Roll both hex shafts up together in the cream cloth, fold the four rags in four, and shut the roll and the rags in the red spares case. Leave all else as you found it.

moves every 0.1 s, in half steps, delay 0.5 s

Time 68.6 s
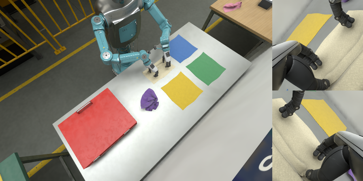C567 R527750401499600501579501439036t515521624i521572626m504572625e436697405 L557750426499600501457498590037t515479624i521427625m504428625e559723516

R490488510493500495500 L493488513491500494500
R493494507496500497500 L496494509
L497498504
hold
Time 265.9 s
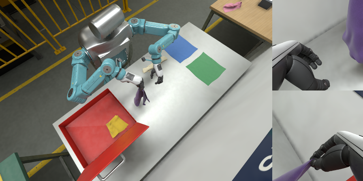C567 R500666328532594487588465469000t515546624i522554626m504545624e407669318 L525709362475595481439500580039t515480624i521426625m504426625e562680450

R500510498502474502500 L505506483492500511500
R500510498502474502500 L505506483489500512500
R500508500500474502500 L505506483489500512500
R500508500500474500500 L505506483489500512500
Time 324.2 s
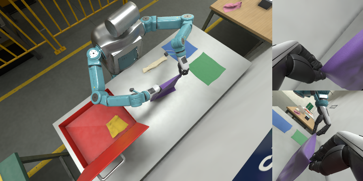C567 R528701337536591522577458548000t515538625i522549625m505547625e430698323 L572701371509599488451515586000t514460625i521449626m505450625e586671464

R478540530 L480538527509500506500
R478540528 L480538527509500506500
R478540528 L480540527509500508500
R478540528 L480540527509500508500e500506510
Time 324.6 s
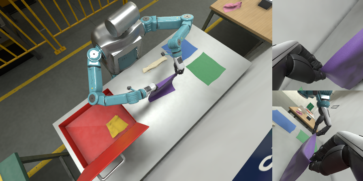C567 R523709343536591522577458548000t515538625i522549625m505547625e423703324 L567709378505600493451509587000t514460625i521449626m505450625e586674467

R480538527 L480538527511500508500
R484530519 L484530519
R489520514 L489520512505500503500
R495510507 L495510507
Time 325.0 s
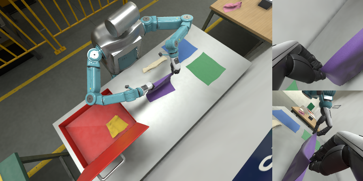C567 R518717349536591522577458548000t515538625i522549625m505547625e417708325 L563717384501600498450502587000t514460625i521449626m505450625e587677469

hold
hold
hold
hold
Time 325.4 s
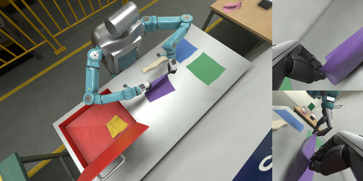C567 R514724355536591522576458549000t515538625i522549625m505547625e412711327 L559724389496600504450495587000t514460625i521449626m505450625e587679471

R501502496499502506500 L504504491502502502500
R504506491496506511500 L510508480505504505500
R507508485491512515500 L514512470509506508500
R509510484488516518500 L517514467511508508500
R509512484488516520500e521474488 L517518467511508508500
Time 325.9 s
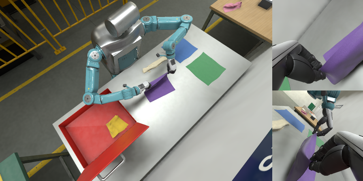C567 R513726355536591523577458549000t515538625i522549625m505547625e411712328 L558726390496600506450493587000t514460625i521449626m505450625e587679471

R508516481490516520500 L517520467511506506500
R508520479493514517500 L517522467513506507500
R508524479493514515500 L515522466513508507500
R508526479493514515500 L515524466511508508500
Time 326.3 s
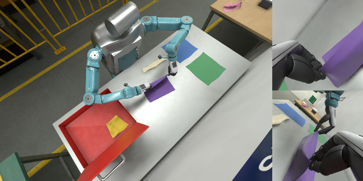C567 R514727353529594517583466545000t515538625i522549625m505547625e412710327 L560728386492599510454487588000t514460625i521449626m505450625e587680468

R508526479495514513500 L516526469511506508500
R508528479496514511500 L516526471511506506500
R508530481496512509500 L514526470511506506500
R507530483496510507500 L514528470511506506500
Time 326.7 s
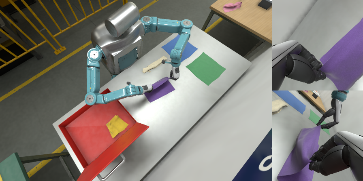C567 R515731349517598508591481538000t516538625i522549625m505547625e417706325 L563732379487597520459477588000t514460625i521449626m505450625e586681461

R507532483498510508500 L516530473511506506500
R507532483499510506500 L515532474511506504500
R507532483499508504500 L515532474511506504500e482506458
R505534483498506502500 L513534476511504504500
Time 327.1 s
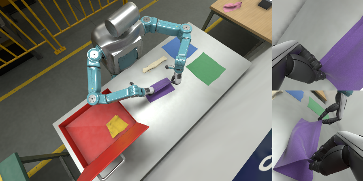C567 R517737344509600503595491529000t516538625i522549625m505548626e421706325 L566737372483594529466467588000t514460625i521449626m505450625e584683452

R505532485498506502500 L512532480509502504500
R504524489 L511526486507500504500
R504518493500502500500 L508518491505500503500
hold
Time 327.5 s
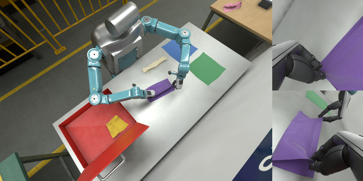C567 R519743341504600502597495522000t516538625i522549625m505548626e423707325 L569743367480590538471458586000t514460625i521449626m505450625e581686443

hold
L504500501
R498500500
L502500500
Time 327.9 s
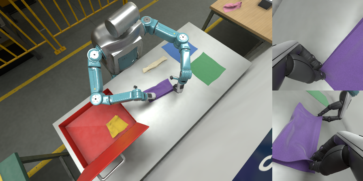C567 R520749338503600501598497519000t516538625i522549625m505548626e424709326 L571749363477587544474451583000t514460625i521449626m505450625e577688435

hold
R498500500t500510496i498494497m499498498 Lt502489496i500508497m500501499
R496500497t500499498i499505500m499508500 L504498501t501500499i501497500m499492500
R493500495t500487500i500518501m499519500 L504496499t501514500i500484501m499486500
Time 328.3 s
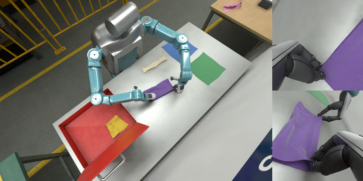C567 R520750338504600501598496518000t516538625i522549625m505548626e424710327 L571750363477586545475450583000t514460625i521449626m505450625e576689434

R491500494t500483500i500521500m500522500 L502494498t501519500i499481500m500482501
R493500495t500485501i500518500 L500494498t500517500i499484500m500486500
R493500496i500508499 L500494498i500491499m500491500
R493500496 L501494496t500503500
R493500496t500499500m500501500 L501494496
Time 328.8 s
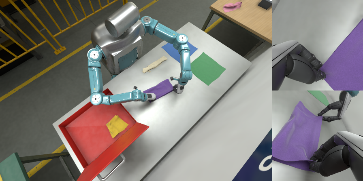C567 R520750337503600501598497518005t515536624i521556626m504556625e423710326 L572750363477586545474450583004t515462625i522444626m504443625e576689434

R493500495 L505496497
R493498495 L509496496
R493494495 L511494494
R491490492 L514492493
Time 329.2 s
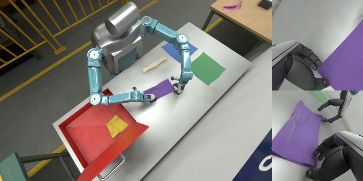C567 R518750336504600501598496518035t515522625i521572625m504572625e422710326 L572749362477587545474450583035t515479625i521429626m504429625e576689433

R491486492 L518490491
R491482492 L518486489
R493480495 L516484489
R495478497 L514484491
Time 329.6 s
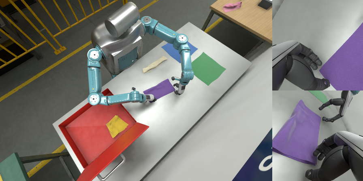C567 R517750335504600501598496518036t515521625i522572625m504572625e420710326 L573748361477587545474450583037t515479625i521428625m504428625e575688432

R496482497 L509490494
hold
L500498500
hold
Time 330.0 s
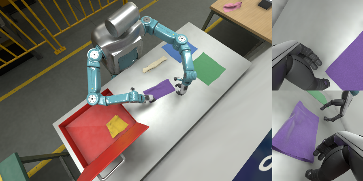C567 R515747333504600501598496518036t515521625i522572625m504572625e419708326 L577745359477586545474450583037t515479625i521428625m504428625e574687430

hold
R512498513500496500500t500498500i500503500m500503500 L500490508496498497500
R524496525500490502500t500492500i500508500m500508500 L502476519493494495500
R533496537500486502500t500491500i500510500m500510500e543494500 L507462528489492492500
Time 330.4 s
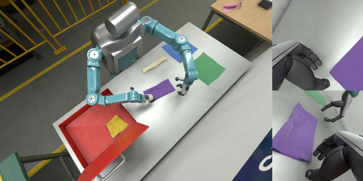C567 R514744333504600501598496518036t515521625i522572625m504572625e418707325 L578744358477587545474450583037t515479625i521428625m504428625e573686428

R541496543500484502500 L508454532488492489500
R542494547500482502500 L508452534486490489500
R544494547500480502500 L505452536486490489500e526472562
R544496547500480502500 L507454538486490489500e521472557
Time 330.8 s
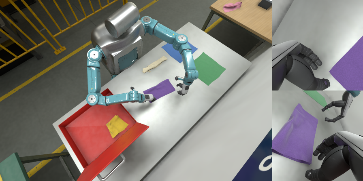C567 R516744335504600501598496520039t515520625i522574625m504574625e419707325 L578742359478588543473452583037t515479625i521428625m504428625e574686430

R544496545500482502500 L507454538487490491500
R542504543498486502500 L507454538487490491500
R541516541498490502500 L507456538487490491500
R540528536500492502500 L508458542487490491500
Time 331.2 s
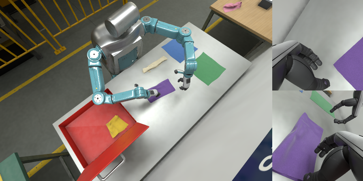C567 R524742344502600501595498532055t515512625i522582625m504583625e429706326 L580733366483593533464463585037t515479625i521428625m504428625e581682442

R539532532 L510460545489490492500
R529528526500498500500 L510462545489492494500
R519520518498498500500 L508462544489492494500
R511518508 L507462546489490492500
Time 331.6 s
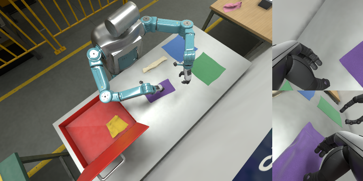C567 R533743353500600500590500543056t515512625i522583625m504583625e441706329 L581723373488597522455475586037t515479625i521428625m504428625e585677455

R504518501 L507460546489490492500
R500516498 L510460545487490493500
R500512500 L508464542489492494500
R500510502 L506472534491494494500
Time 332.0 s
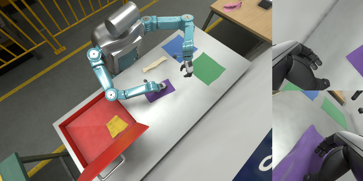C567 R540749359499600500589501546056t515512625i522583625m504583625e450708333 L583715382492599513448485584037t515479625i521428625m504428625e586675467

R500508500 L504482523495494497500
L502490511
R498506500
Rm501500501
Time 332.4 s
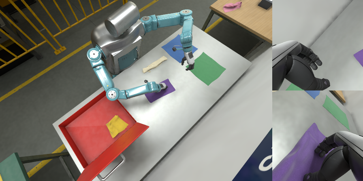C567 R541752360499600499588501547056t515512625i522583625m504583625e451710335 L585707392497600503441496581037t515479625i521428625m504428625e586673479

Rt500499500i499500501
hold
Rt500505500i500495500m500495500
hold
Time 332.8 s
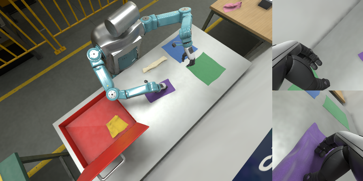C567 R541753360500600499588501547056t515512625i522582625m504582625e451710335 L586703396500600500439500579037t515479625i521428625m504428625e585673485

Ri500495500m500495500
Rt500504500i500495500m500495500
Rt500504500i500495500m500495500
Rt500504500i500495500m500495500
Rt500505500i500495500m500495500
Ri500495500m500495500
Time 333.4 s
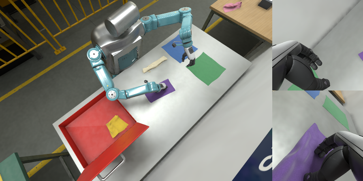C567 R541752360500600499588500547050t515514625i521579625m504579625e451710335 L586703396499600500439500579037t515479625i521428625m504428625e585673485

Rt500505500i500495500m500495500
Rt500505500i500495500m500495500
Rt500505500i500495500m500495500
Rt500506500i500495500m500495500
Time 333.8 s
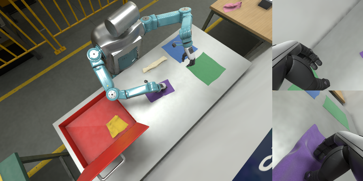C567 R541752360500600499588500547041t515517625i521574625m504573625e451710335 L586703396499600500439500579037t515479625i521428625m504428625e585673485

Rt500506500i500495500m500495500
Rt500506500i500495500m500495500
Rt500506499i500495500m500495500
Rt500507499i500495500m500495500
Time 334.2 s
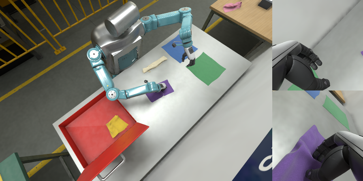C567 R541752360500600499588501547031t515522625i521568625m504567625e451710335 L586703396499600500439500579037t515479625i521428625m504428625e585673485

Rt500506500i500495500m500495500
Rt500505500i500495500m500495500
Rt500505500i500495500m500495500
Rt500506500i500494500m500495500
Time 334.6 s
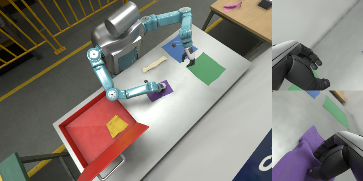C567 R541752360499600499588501547020t515527625i521562625m504561625e451710335 L586703396499600500439500579037t515479625i521428625m504428625e585673485

Rt500507500i500494500m500495500
Rt501507500i500493499m500495500
Rt501509498i500494498m500497499
Rt502522492i498486494m500493496
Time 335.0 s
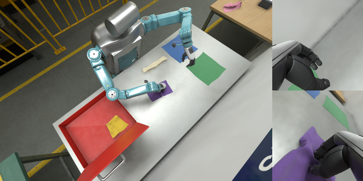C567 R541752360500600499588501547008t515533625i521556626m504555625e451710335 L586703396499600500439500579037t515479625i521428625m504428625e585673485

R498508500502500500500t504532486i497479491m501489494
R498508500t504535484i497477489m501488494
Rm501488494
hold
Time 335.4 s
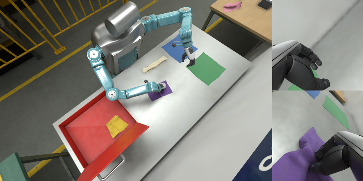C567 R541752360500600499588501547001t514535626i521552626m504551626e451710335 L586703396500600500439500579037t515479625i521428625m504428625e585673485

Rt505536483
Rm503488494
hold
hold
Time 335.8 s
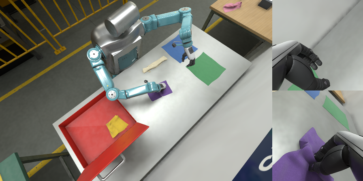C567 R541752360500600500588500547000t514536626i521549625m504551626e451710335 L586703396499600500439500579037t515479625i521428625m504428625e585673485

Ri496478489
hold
hold
hold
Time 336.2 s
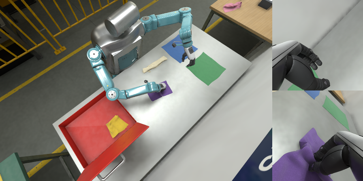C567 R541752360500600500588500547000t515536626i522549625m503550626e451710335 L586703396499600500439500579037t515479625i521428625m504428625e585673485

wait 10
R498502500
R498496500
R498490500
R500482500
R500476500
R500472500
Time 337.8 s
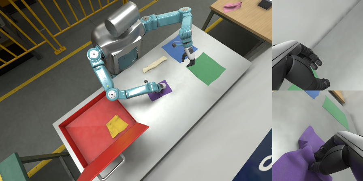C567 R541752360500600500588500547000t516536626i522549625m508550626e451710335 L586703396499600500439500579037t515479625i521428625m504428625e585673485

R500468500
R500464500
R500460500
R500458500
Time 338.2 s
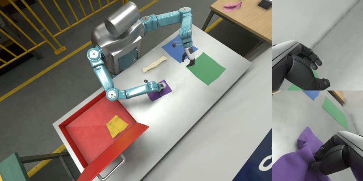C567 R541750360499600500588501547000t516536626i522549625m508550626e451709335 L586703396499600500439500579037t515479625i521428625m504428625e585673485

R500456500e506472491
R500454500 Le500496502
R500454500
R500452500
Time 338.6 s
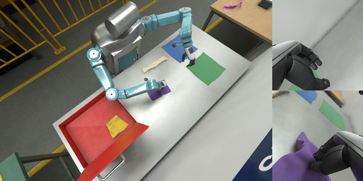C567 R541743360499600500588500547000t516536626i522549625m508550626e452706334 L586703396499600500439500579037t515479625i521428625m504428625e585673485

R500454500
R500454500
R496454497
R493456495
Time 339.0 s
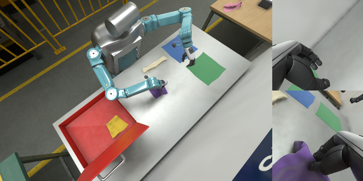C567 R541733360499600500588501547000t516536626i522549625m508550626e453701332 L586703396500600500439500579037t515479625i521428625m504428625e585673485

R486450489
R481442484
R476442477498496502500
R471446474497494504500
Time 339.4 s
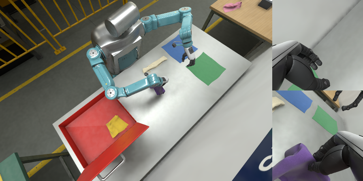C567 R541723360499600500588500547000t516536626i522549625m508550626e454696331 L586703396499600500439500579037t515479625i521428625m504428625e585672485

R464454466499492504500
R459458461499490504500
R457462459497490504500 L500500500
R457462459497490505500
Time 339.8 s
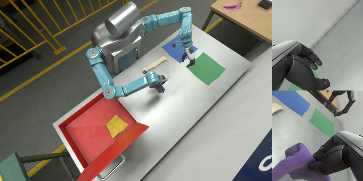C567 R537712357500600500588500547000t516536626i522549625m508550626e453691330 L586703396499600500439500579037t515479625i521428625m504428625e585672485

R457466459497490505500e474474489
R456472457497490504500
R452480454499494504500
R450486453500496502500
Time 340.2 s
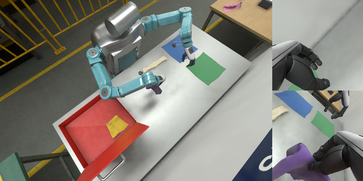C567 R529702350497600498585503552000t516536626i522549625m508550626e449685327 L586703396499600500439500579037t515479625i521428625m504428625e585672485

R448492453500498502500
R446498453500498502500
R446500453500498502500
R446500453500496502500
